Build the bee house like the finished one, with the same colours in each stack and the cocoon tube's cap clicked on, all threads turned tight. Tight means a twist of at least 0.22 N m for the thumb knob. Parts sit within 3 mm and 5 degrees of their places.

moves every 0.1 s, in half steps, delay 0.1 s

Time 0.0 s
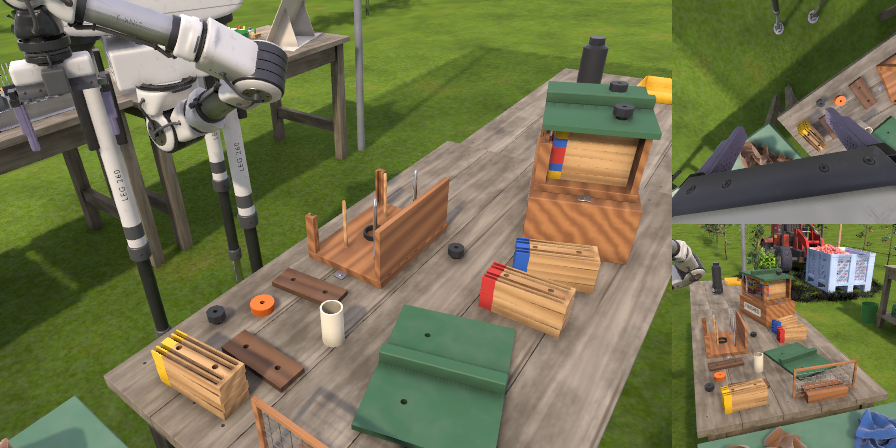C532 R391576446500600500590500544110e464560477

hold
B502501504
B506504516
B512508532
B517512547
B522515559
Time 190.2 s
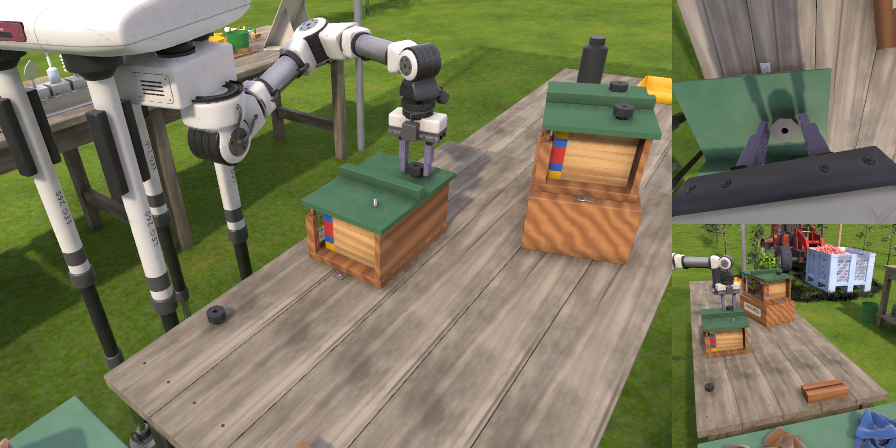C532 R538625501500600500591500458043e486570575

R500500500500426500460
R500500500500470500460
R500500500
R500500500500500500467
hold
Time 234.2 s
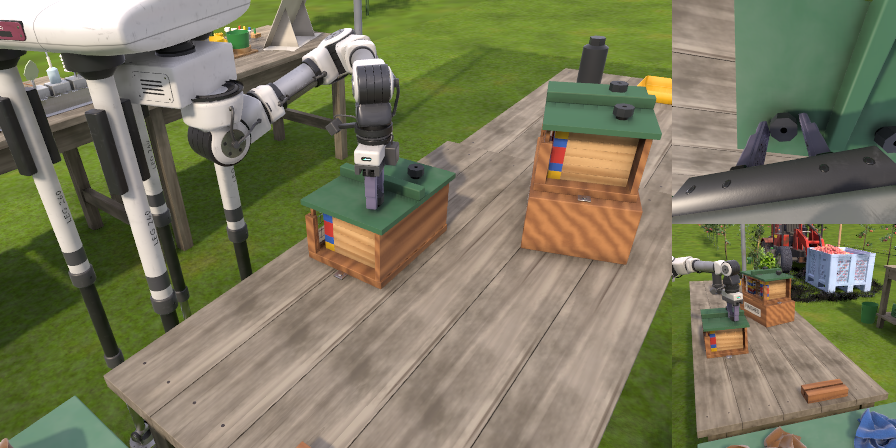C532 R514625472501600500520500598043e501573561

R500500500500380500500e500500500
R500500500500380500500e498496501
R500500500498380501500e503508501
R500500500500380500500e498494501
R500500500500380500500e501502502
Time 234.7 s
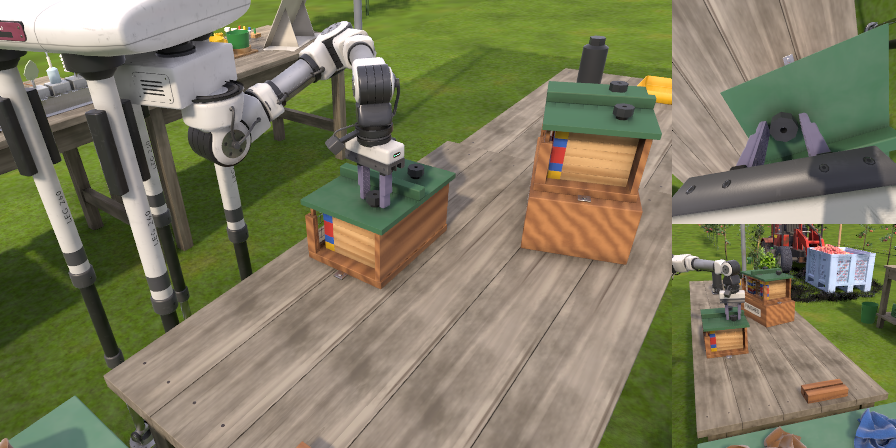C532 R514625472500600500425500566043e500570561

R500500500500380500500e500500500
R500500500499380498500e501506502
R500500500499380498500e503506501
R500500500500378500500e498496501
R500500500498378501500e500500500
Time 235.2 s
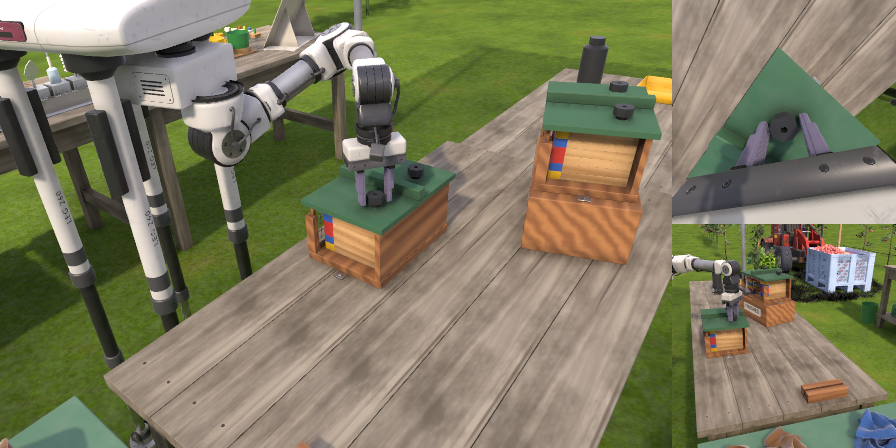C532 R514625472500600501403501477043e500571561

R500500500500380500500e496494502
R500500500500380500500e503506501
R500500500500380500500e500500500
R500500500500380500500e501504502
R500500500500380500500e496492500
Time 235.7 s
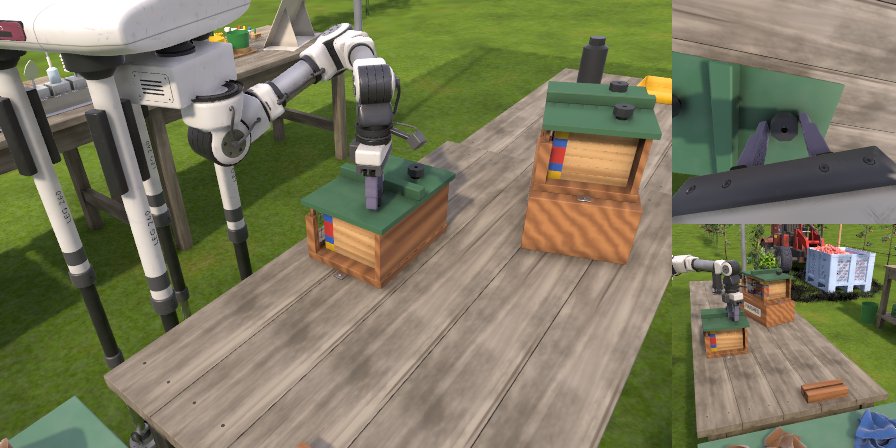C532 R514625472500600500483500402043e500571561

R500500500500380500500e500500500
R500500500500380500500e501504502
R500500500500380500500e500502500
R500500500500404500460
R500500500500450500460
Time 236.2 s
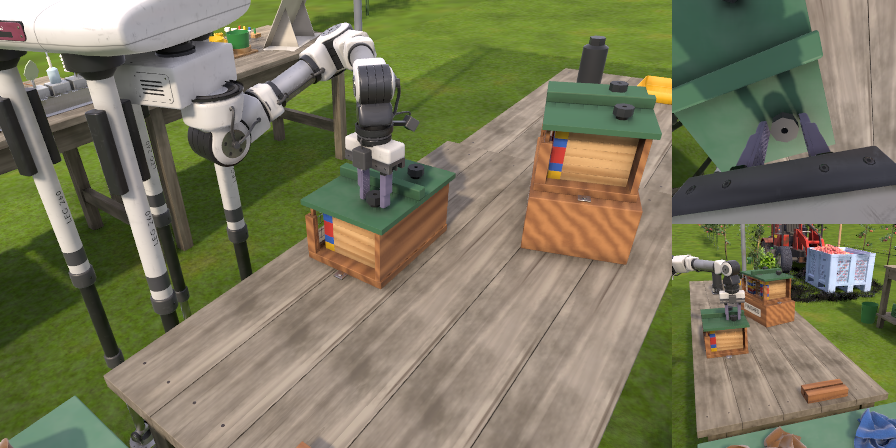C532 R514625472500600500577500436043e500571561

R500500500500486500460
R500500500500498500462
hold
hold
R500500500500526500500
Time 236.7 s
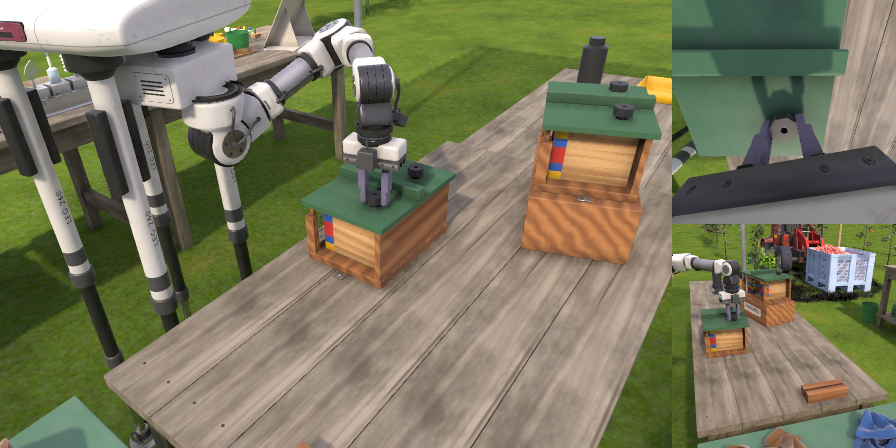C532 R514625472500600500590500455033e499569561

R500500500500572500500e518538500
R500500500500606500500
R500500500500618500500
R498500501502620499500
R498500501502620499500e513528495
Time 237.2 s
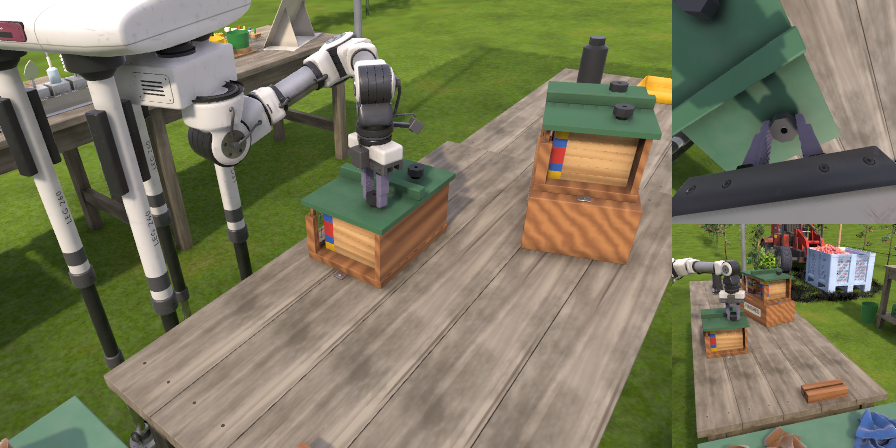C532 R514625472500600500555500417033e503577561

R498500501500620500500e506516499
R498500501500620500500e500500500
R498500501502622499500e502502499
R499500503502622499500e497492499
R499500503502620499500e500500500
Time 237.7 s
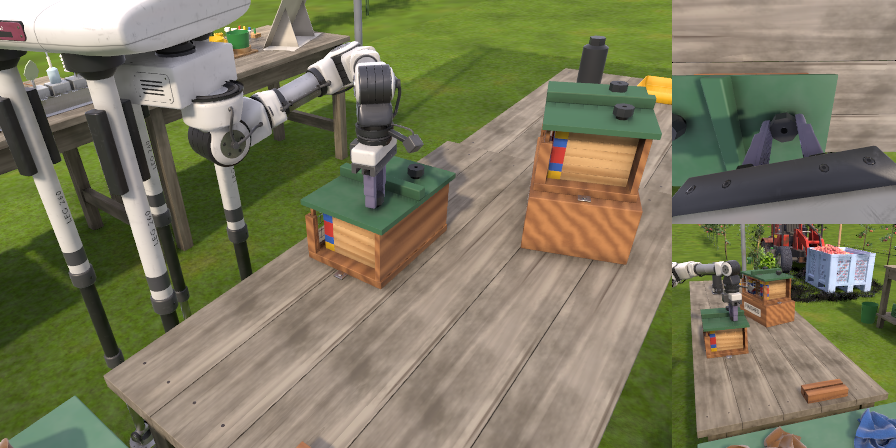C532 R514625472500600500455500411033e505581560

R499500503502620499500e496492502
R499500503502620499500e500498500
R499500503502620499500e496490502
R501500502502620499500e500498500
R501500502502620499500e501502502
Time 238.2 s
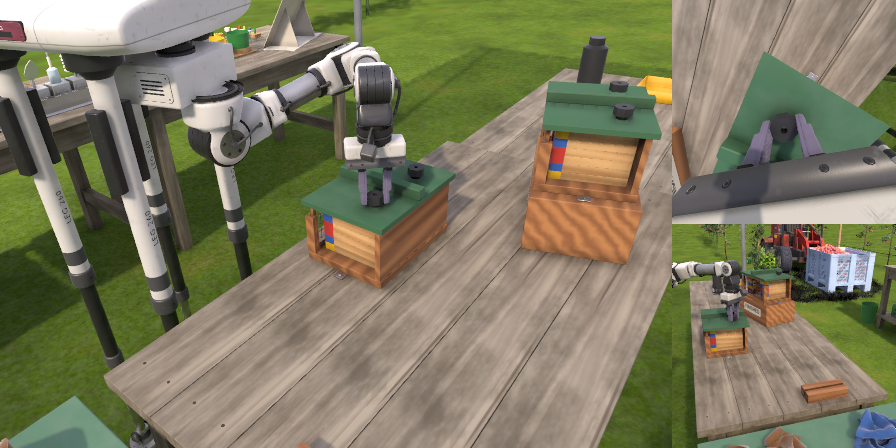C532 R514625471500600500400500506033e504581560

R501500502502622499500e501502502
R501500502501622497500e498498501
R501500502501620497500e496494502
R501500502501620497500e498496501
R501500502500620500500e496492502
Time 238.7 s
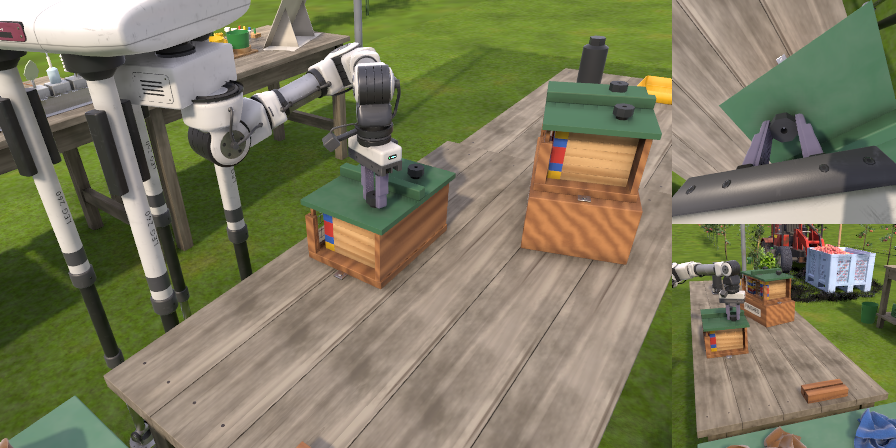C532 R514625472500600500457500590033e505582560

R501500502500620500500e498498501
R501500502500620500500e498498501
R501500502500620500500
R501500502500620500500
R501500502500620500500e514542493
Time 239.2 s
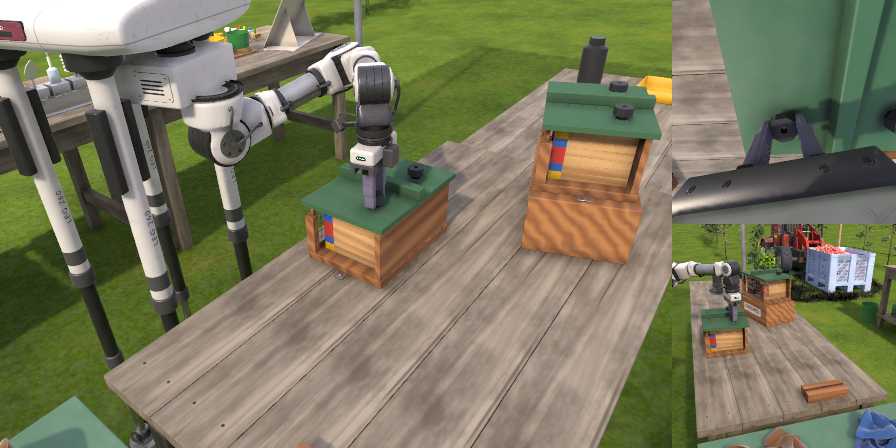C532 R514626472500600500548500588033e505582560

R500500500499596498500
R500500500499550498500
hold
R500500500500502500500
hold
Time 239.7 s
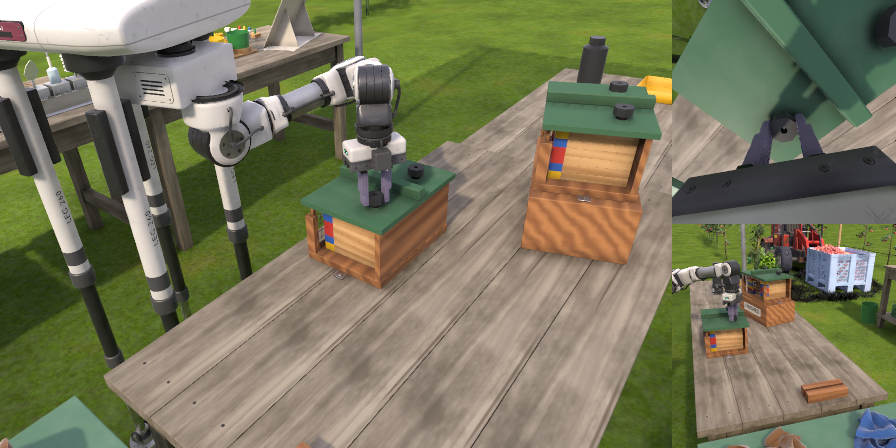C532 R514626472500600500595500531033e507589559

hold
R500500500500500500510
hold
hold
hold
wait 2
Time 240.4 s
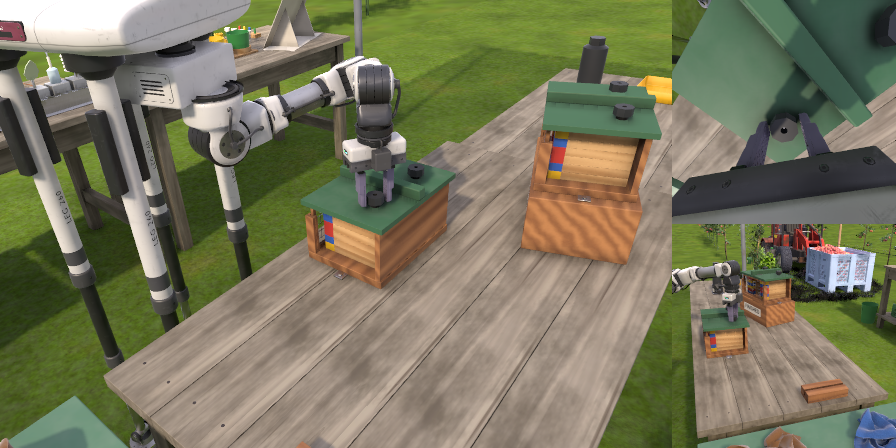C532 R514626472500600500595500531043e507589559

R500500500500474500500
R500500500500430500500
R500500500500394500500
R500500500500382500500
R500498500499380498500
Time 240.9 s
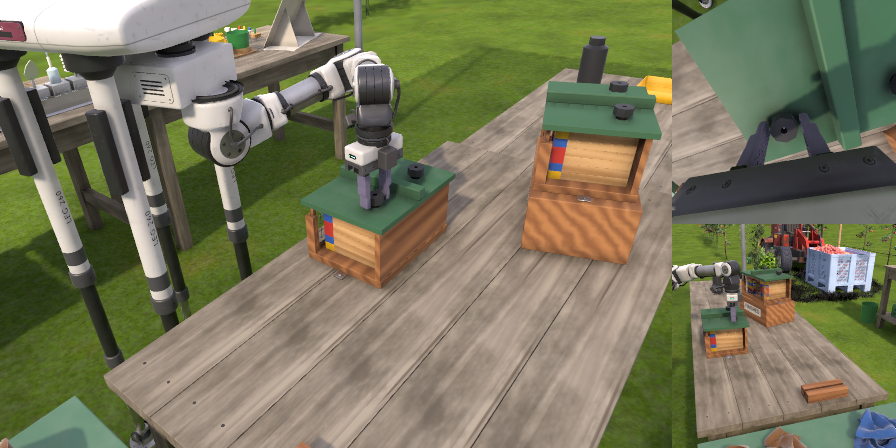C532 R514626472500600500574500567043e506585560

R500500500500380500500e479446506
R500500500500380500500
R501500502500380500500
R500500500498380501500e490480503
R500500500497380499500e494490501
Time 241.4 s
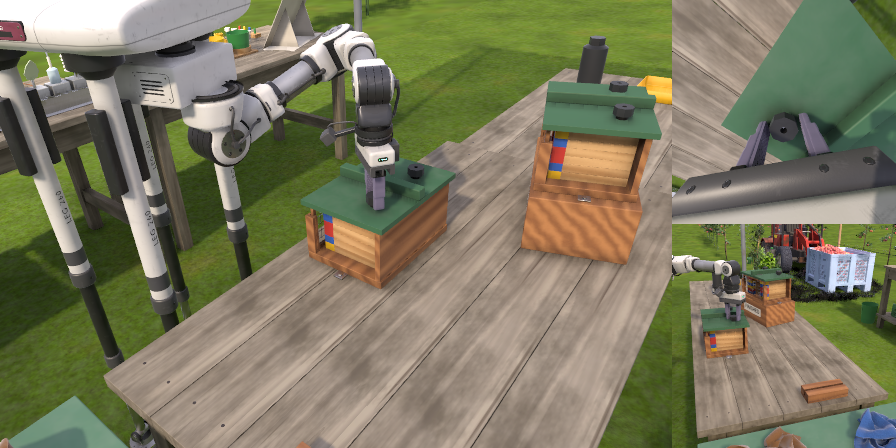C532 R514626472501600501479499598043e501571561

R500500500500380500500e502504499
R500500500500380500500e500502500
R500500500500380500500e503504501
R500500500499380498500e498496501
R500500500500380500500e498496501
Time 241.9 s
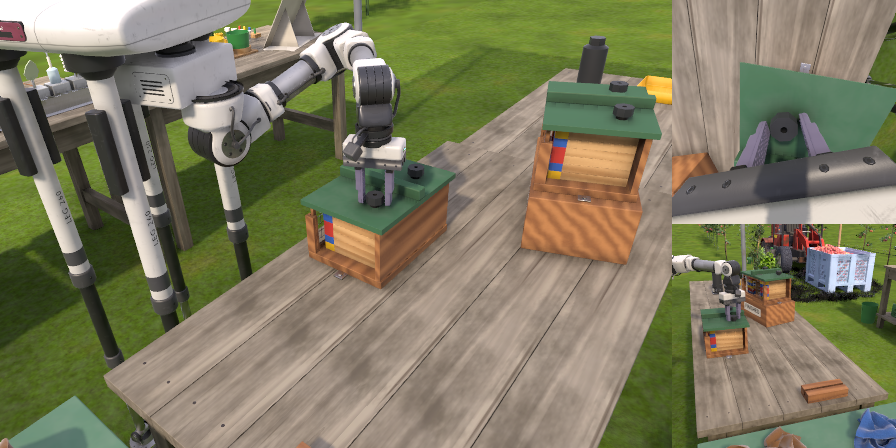C532 R514626472500600501404500530043e500571561

R500500500500378500500e501504502
R500500500500378500500e499498503
R500500500499380498500e503508501
R500500500499380498500e496496502
R500500500498380501500e501506502
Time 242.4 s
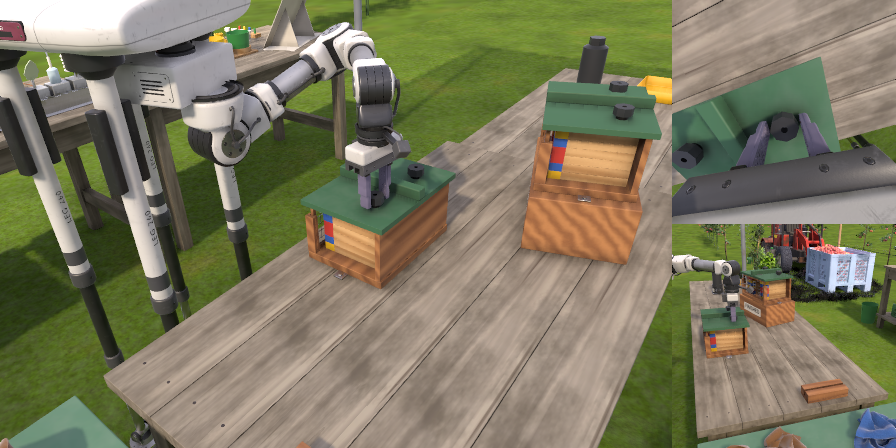C532 R514626472500600500435501424043e500571561

R500500500498380501500e498496501
R500500500500380500500e503504501
R500500500500380500500e496492497
R500500500500380500500e500500500
R500500500500380500500e500502500
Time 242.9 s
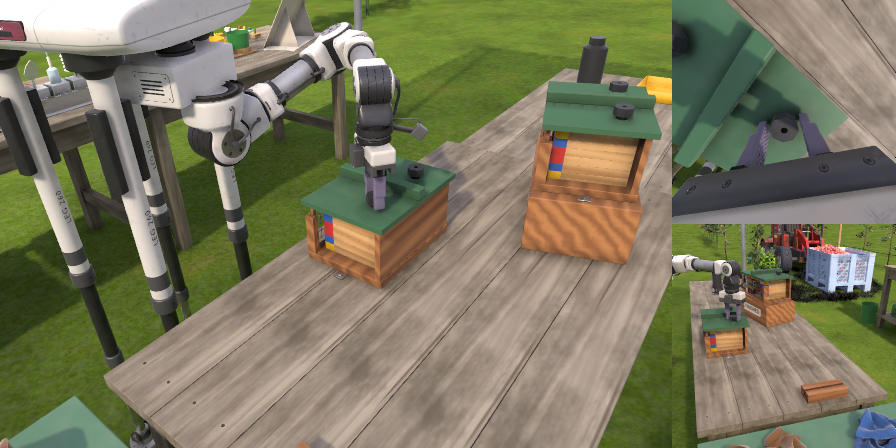C532 R514626472500600500524500403043e500571561

R500500500500380500500e500500500
R500500500500404500460
R500498500500450500460
R500500500500486500460
R500500500500498500461
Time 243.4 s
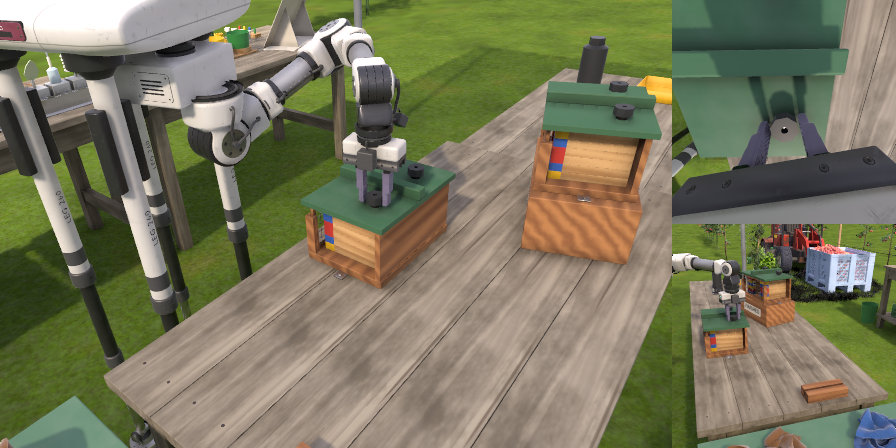C532 R514625472500600500589500454039e499569561

R500500500500500500500
hold
R500500500500526500500
R500500500500570500500e518538500
R500500500500606500500
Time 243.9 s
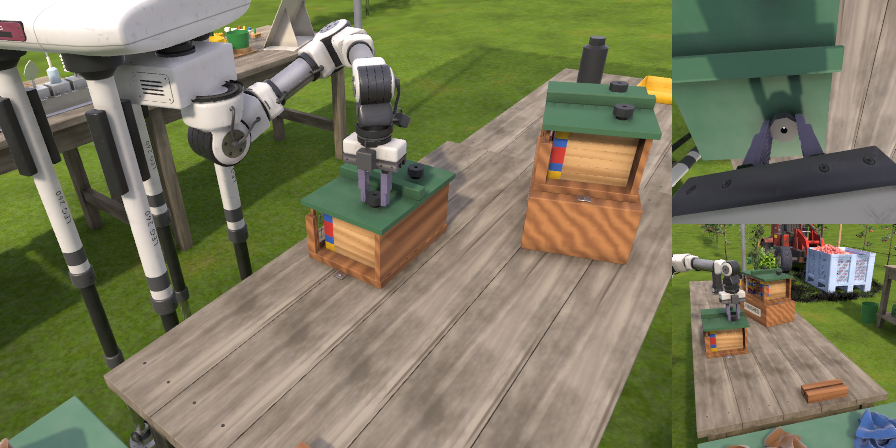C532 R514625472500600500583500445033e499569561

R500500500500618500500
R500500500500620500500
R498500501500620500500e512530496
R498500501500620500500e505514497
R498500501502620499500e500498500
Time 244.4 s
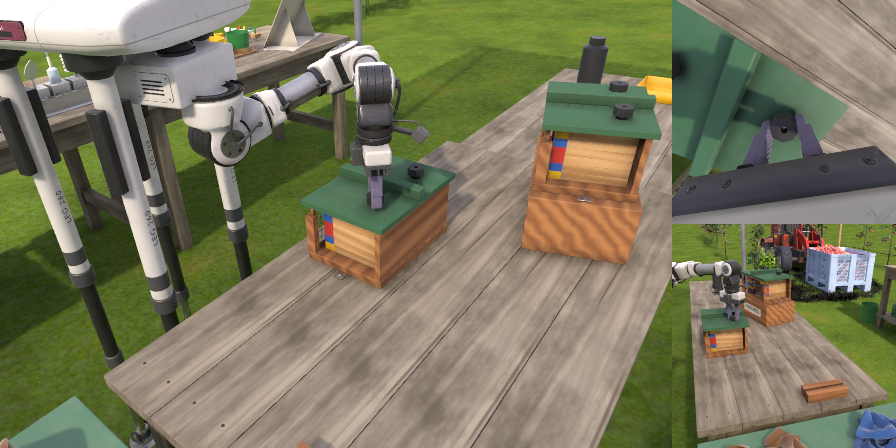C532 R514625472500600500495500400033e504581561

R498500501502622499500e500498500
R499500503502622499500e502504499
R499500503502620499500e502504499
R499500503502620499500e500498500
R499500503502620499500e498494501
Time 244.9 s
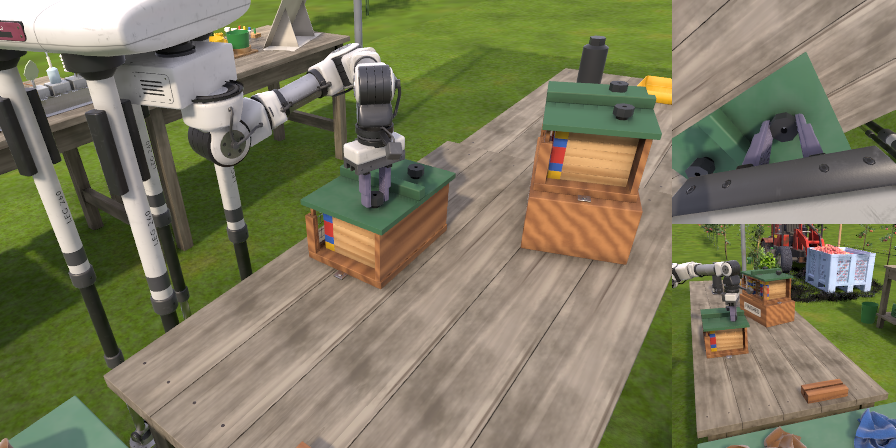C532 R514626472500600500411500455033e505582560

R499500503502620499500e498494501
R501500502502620499500e498494501
R501500502502622499500e500498500
R501500502501622497500e496494502
R501500502501620497500e501506502
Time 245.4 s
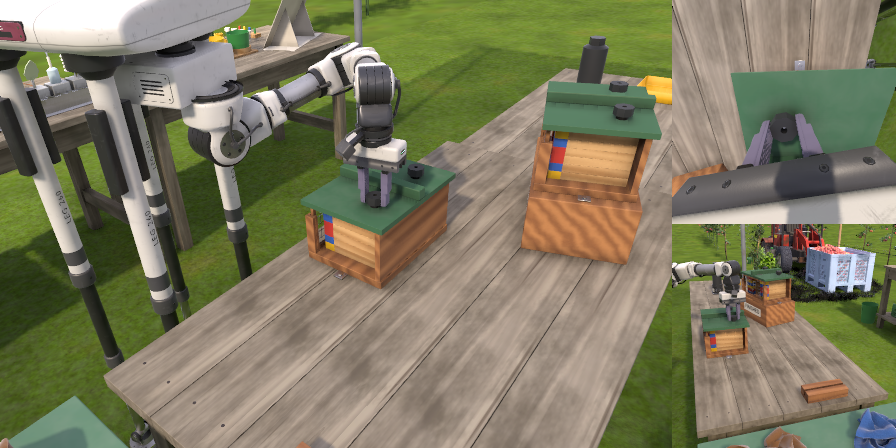C532 R514626472500600500417500556033e505582560

R501500502501620497500e497496504
R501500502499620498500e499504503
R501500502499620498500e495492503
R501500502499620498500e499502498
R501500502499620498500e495492503
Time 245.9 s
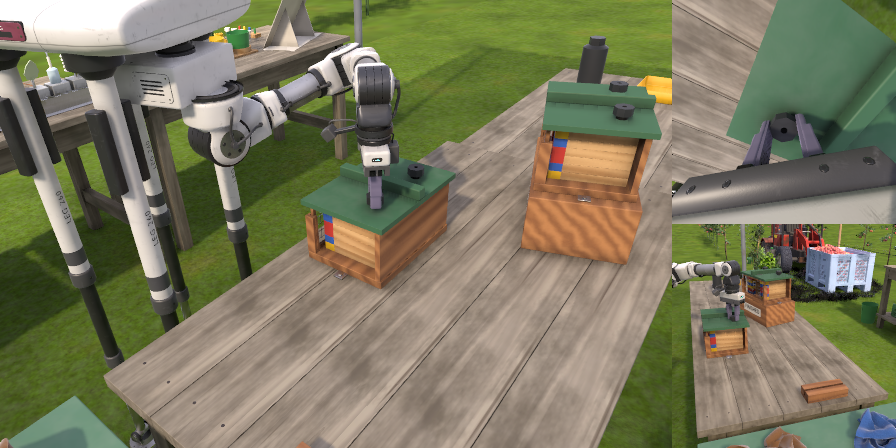C532 R514626472500600500508500600033e505582560

R501500502500620500500
R501500502500620500500e508524498
R501500502500620500500
R500500500500596500500
R500500500500550500500
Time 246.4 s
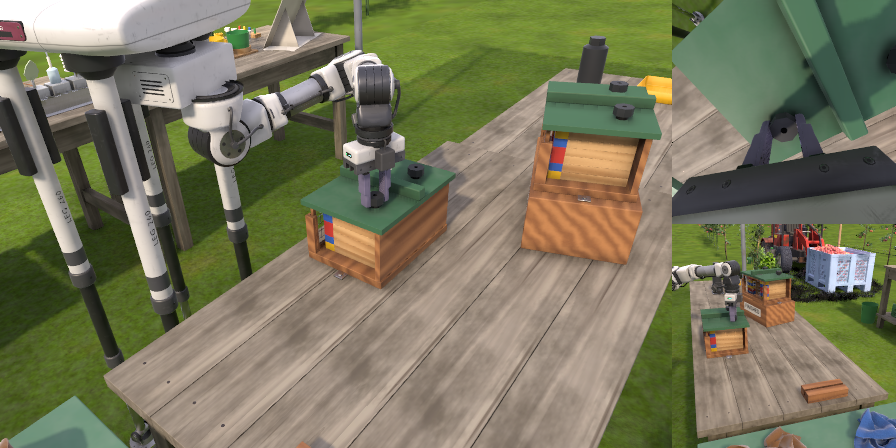C532 R514626472500600500590500543033e506586560

R500500500499516498500
hold
hold
R500500500500500500510
hold
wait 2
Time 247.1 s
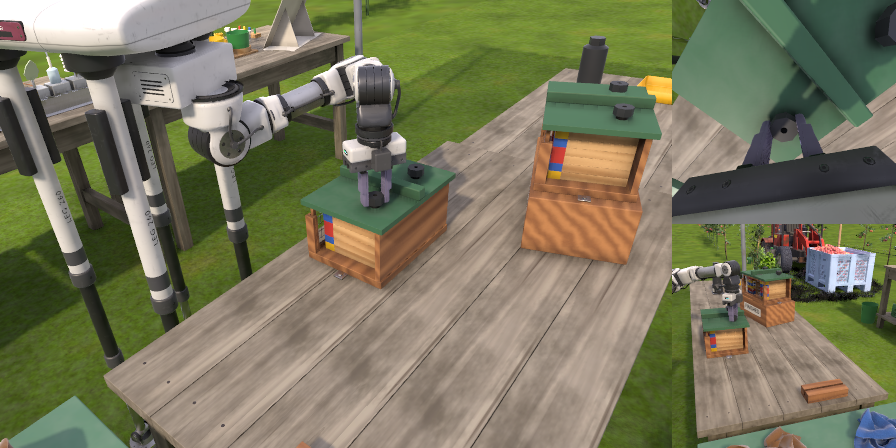C532 R514626472500600500595500531033e507589559

hold
hold
R500500500500474500500
R500500500500428500500
R500500500500392500500
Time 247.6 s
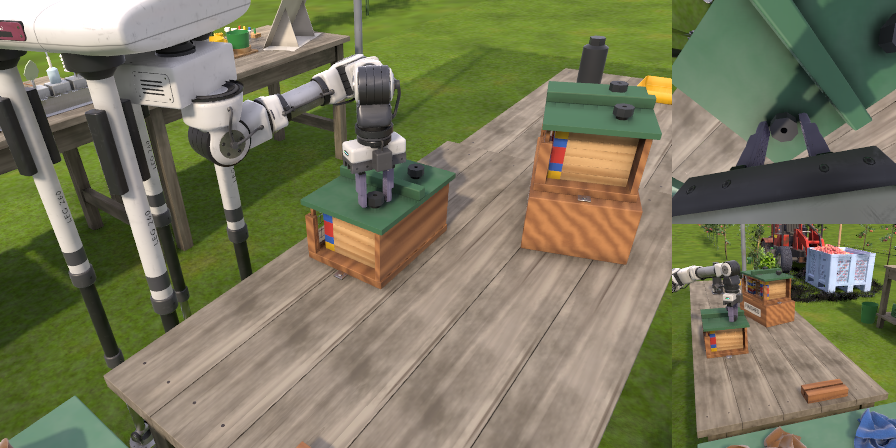C532 R514626472500600500593500536043e507588559

R500500500500380500500
R500500500499378498500
R500500500499378498500e478446505
R500500500498378501500
R500500500498378501500e481458503
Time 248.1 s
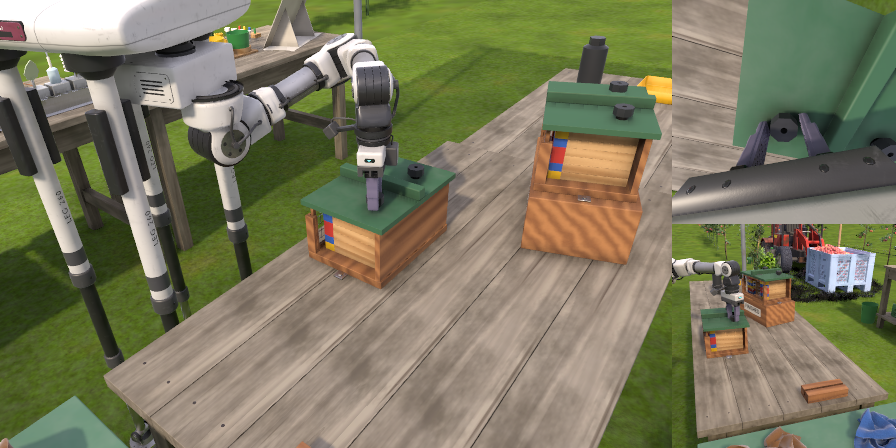C532 R514626472501600500508500600043e503576561

R500500500498378501500e491480500
R500500500500378500500e496490500
R500500500500378500500e498498501
R500500500500378500500e503506501
R500500500500380500500e501500502
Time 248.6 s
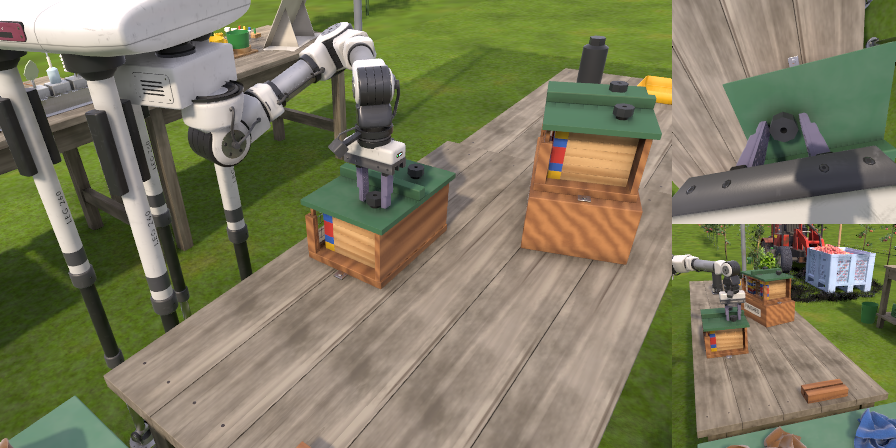C532 R514626472500600500423500564043e500570561

R500500500500380500500e503506501
R500500500500378500500e496494502
R500500500499378498500e501504502
R500500500499378498500e498496501
R500500500500378500500e501502502
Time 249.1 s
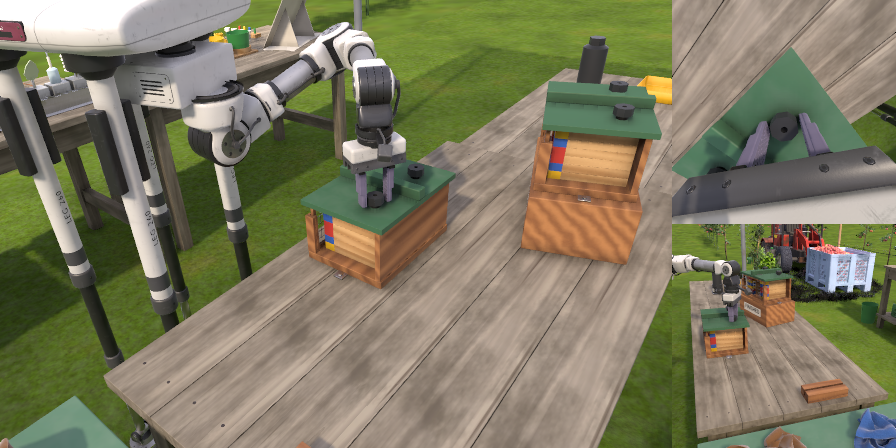C532 R514626472500600501407500463043e500571561

R500500500500378500500e497494499
R500500500500378500500e500500500
R500500500500378500500e501504502
R500500500498378501500e499502503
R500500500499404498460
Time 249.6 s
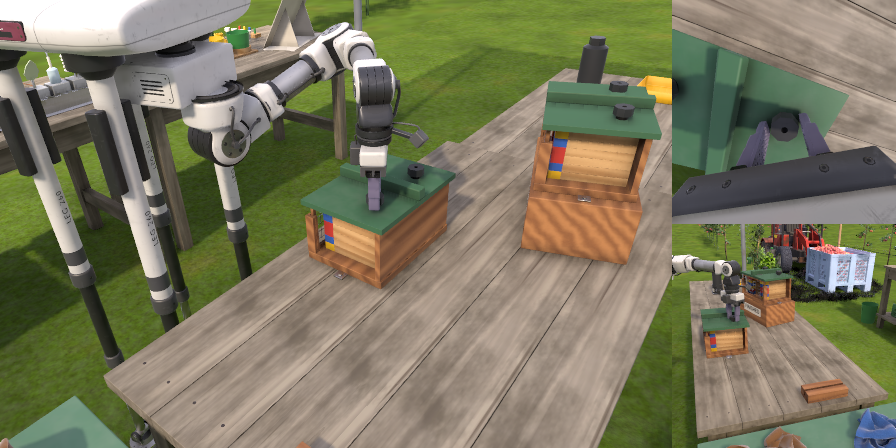C532 R514626472500600500488500401043e500571561

R500500500500448500460
R500500500500484500460
hold
R500500500500502500467
hold
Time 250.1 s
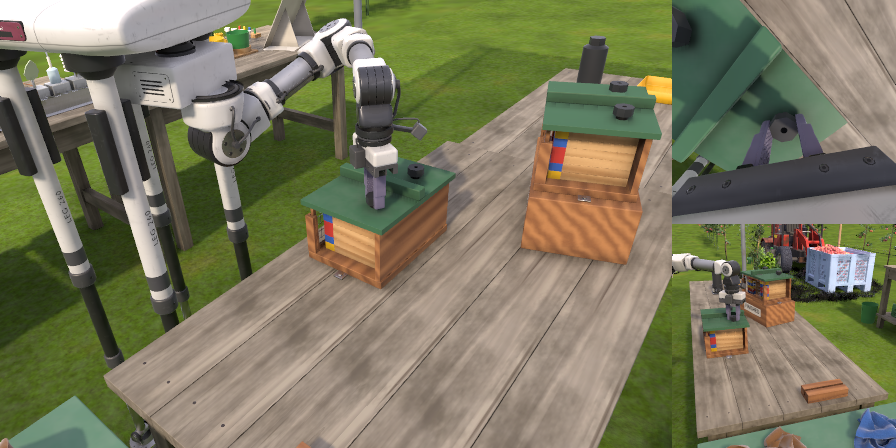C532 R514626472500600500532500405033e499569561

R500500500500526500500
R501500502502572499500
R501500502502608499500e522550500
R501500502502620499500
R501500502500620500500
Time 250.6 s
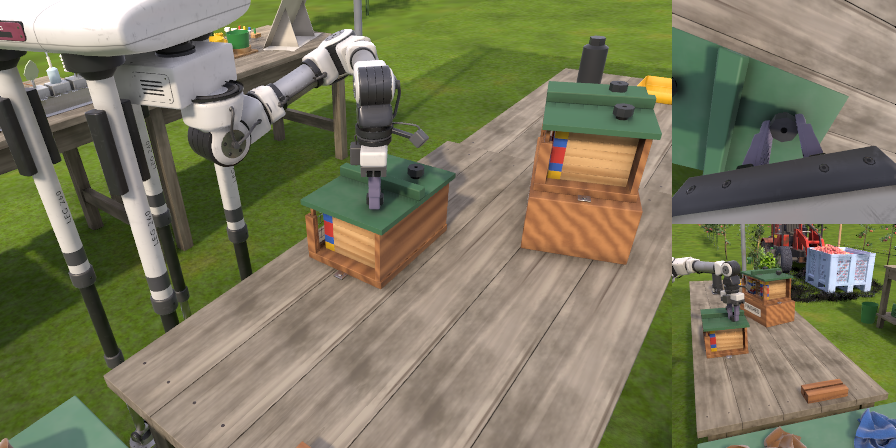C532 R514626472500600500490500401033e502574561

R500500500500620500500e512526496
R501500502500622500500e505514497
R501500502500622500500e504510498
R501500502502622499500e502504499
R500500500502622499500e502500499
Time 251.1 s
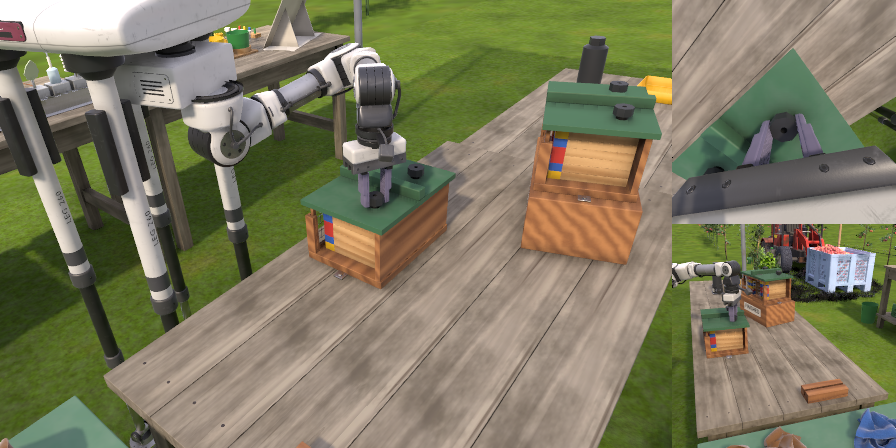C532 R514626472500600500408500461033e505582560

R500500500502622499500e500496500
R500500500500624500500e498496501
R501500502499624498500e496496502
R501500502499624498500e498500501
R500500500502624499500e500496500
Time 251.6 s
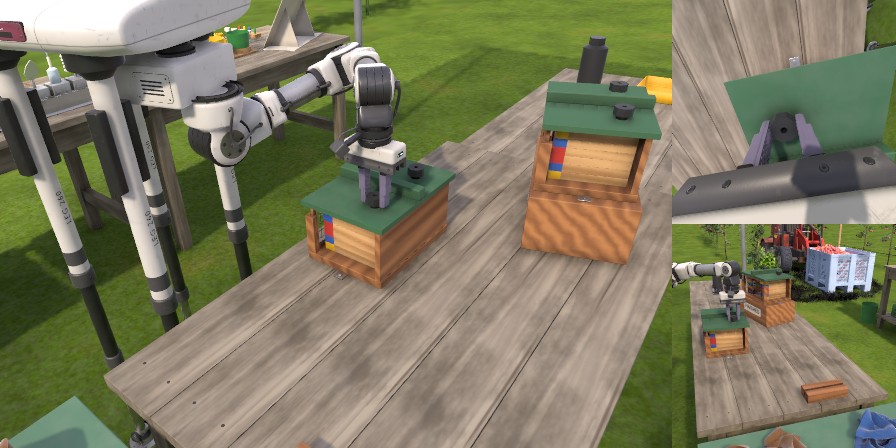C532 R514626472500600500428500569033e505582560

R500500500502624499500e504506498
R500500500502626499500e500498500
R500500500500626500500e502506499
R498500501500626500500e498498501
R498500501500626500500e504512498
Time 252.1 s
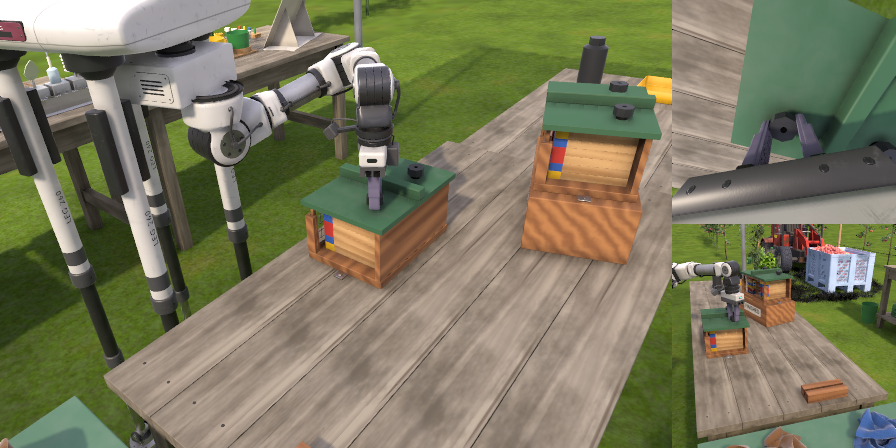C532 R514626472500600500525500597035e505582561

R499500503500600500500
R501500502500554500500
hold
R500500500500504500500
hold
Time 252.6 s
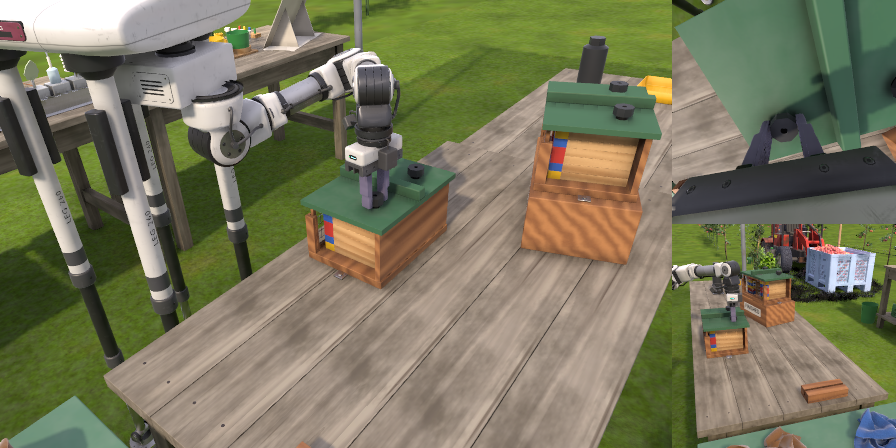C532 R514626472500600499573500568033e505585560

hold
R501500502502542499500
R501500502502578499500
R500500500500566500500
hold
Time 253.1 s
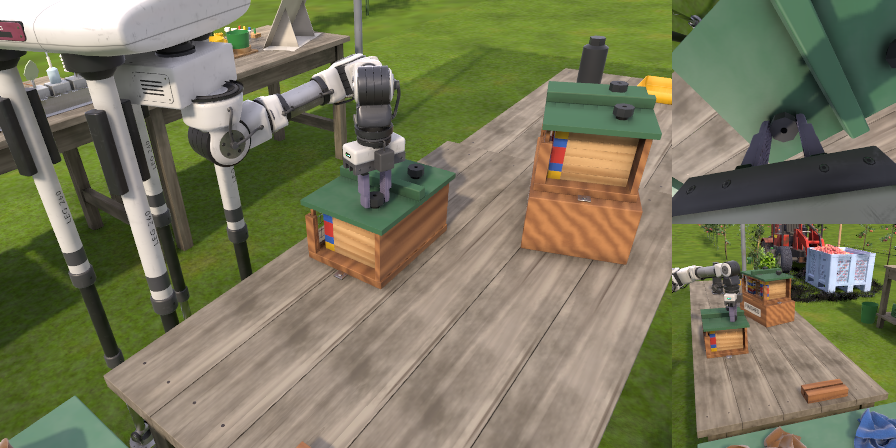C532 R514626472500600500591500542035e507588560

hold
hold
R501500502502504499510
R500500500502504499509
hold
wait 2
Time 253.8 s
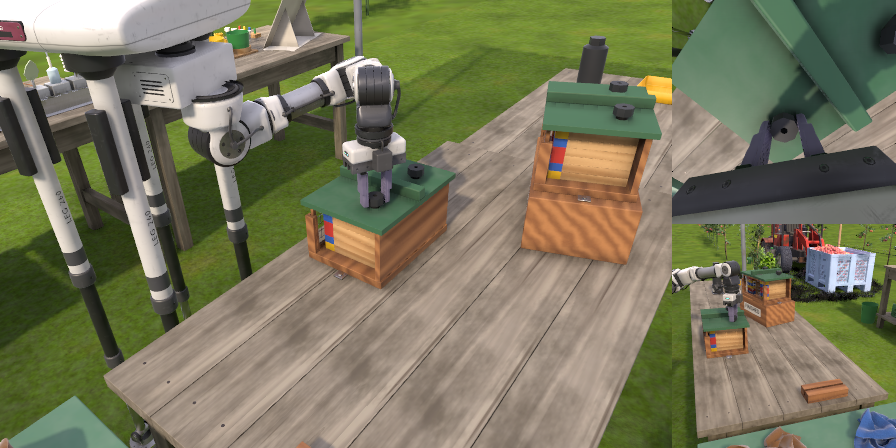C532 R514626472500600500593500537041e507589559

hold
R500500500500480500500
R500500500500444500500
R501500502500416500500e487464509
R500500500498406501500
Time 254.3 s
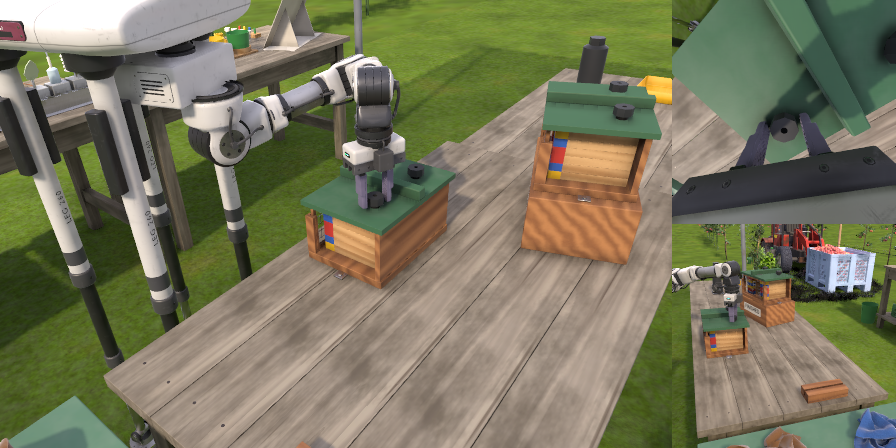C532 R514626472500600500586500551043e507587559

R500500500497406499500
R500500500500406500500
R500500500500426500460
R500500500500460500460
R500500500500488500460
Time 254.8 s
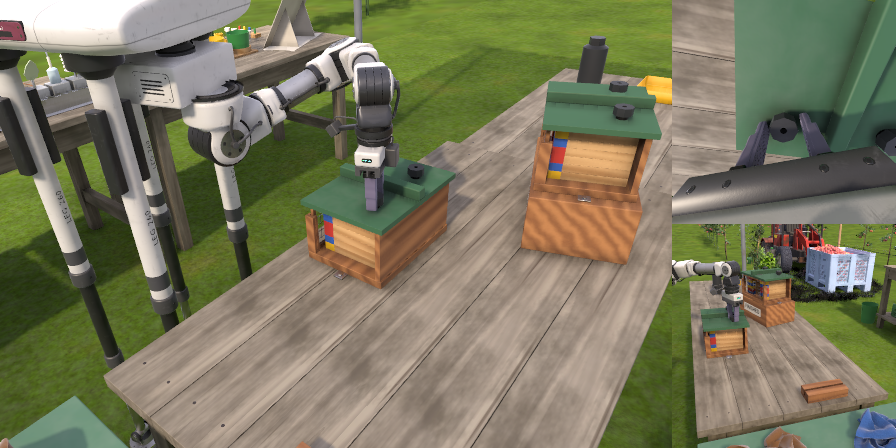C532 R514626472500600500525500597043e503578561

R500500500500500500463
hold
hold
R501500502500524500500
R501500502500564500500
R500500500500576500500
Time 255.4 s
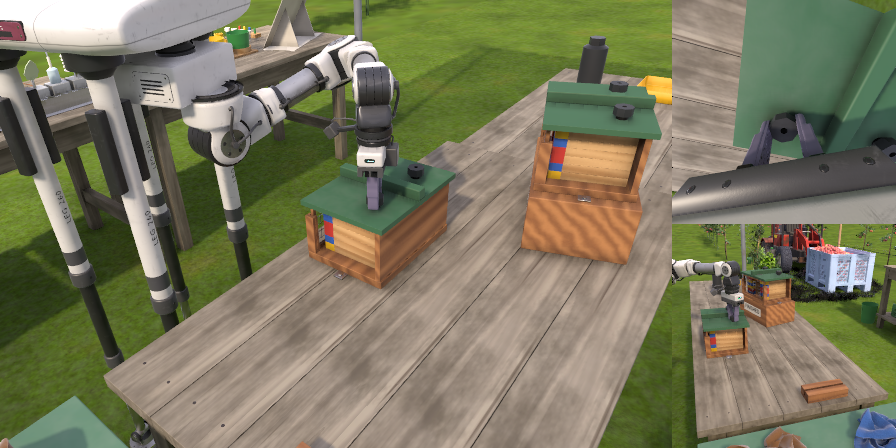C532 R514626472501600500523500597033e503578561

R498500501500550500500
hold
hold
hold
R501500502500504500511
hold
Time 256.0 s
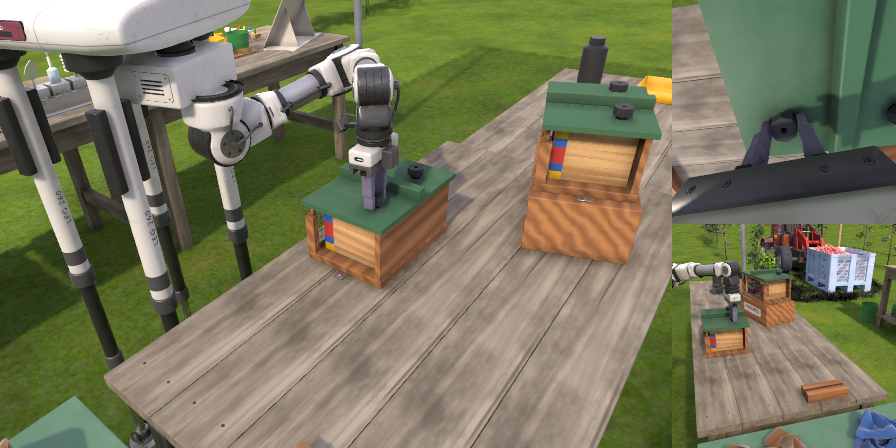C532 R514626472501600500554500584035e505583561

hold
hold
hold
hold
R499488498
R499470498
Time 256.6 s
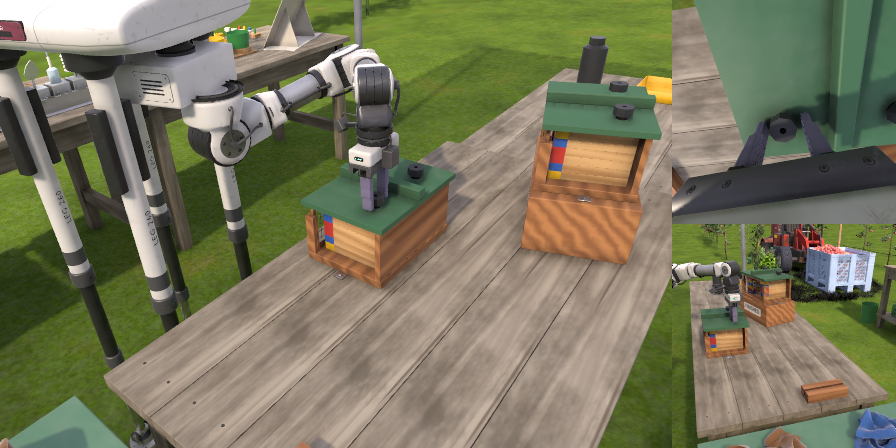C532 R514626472501600500555500583046e505583561

R500444500e494466492
R498422501e491456491
R498410501500500500540e491452487
R500410500500500500540
R500424500500500500540
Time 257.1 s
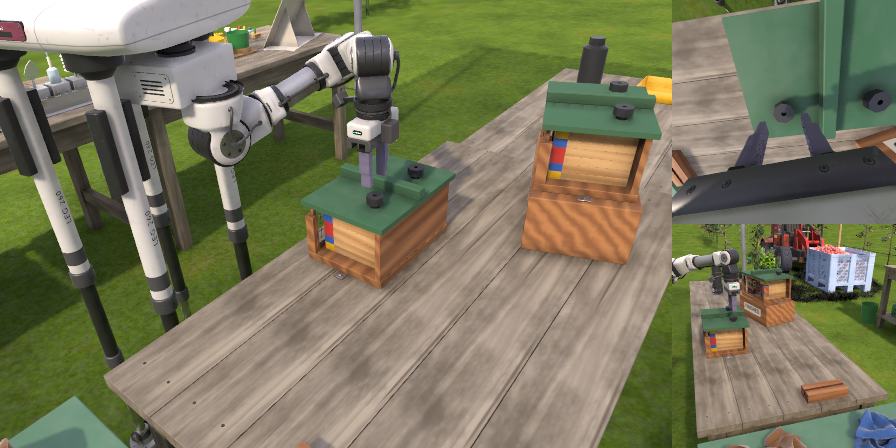C532 R514611472501600500555500583046e503575559

R500444500500500500540
R500468500
R500488500
R500498500
hold
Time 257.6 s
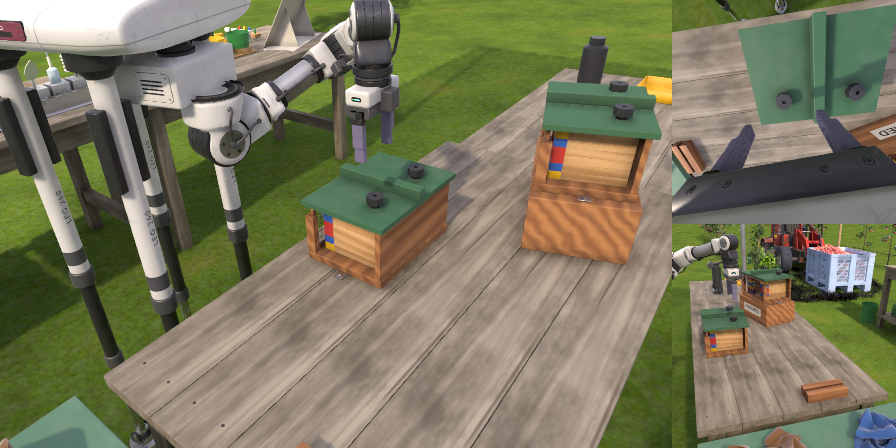C532 R514598472501600499556500583086e502569557

hold
hold
hold
hold
hold
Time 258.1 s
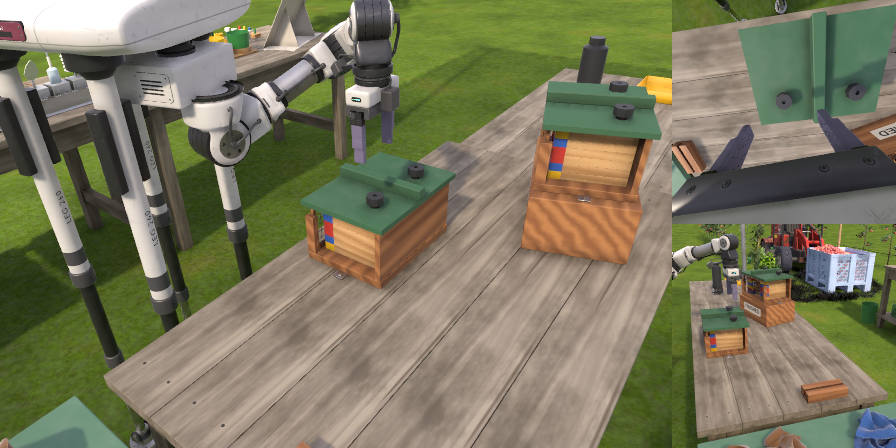C532 R514599472501600499555500583089e502569557

hold
hold
hold
hold
hold
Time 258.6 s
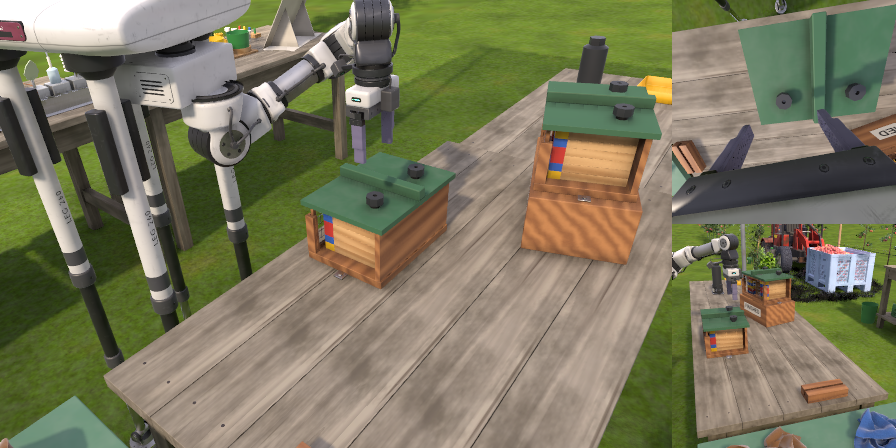C532 R514599472501600499555500583089e502569557

done
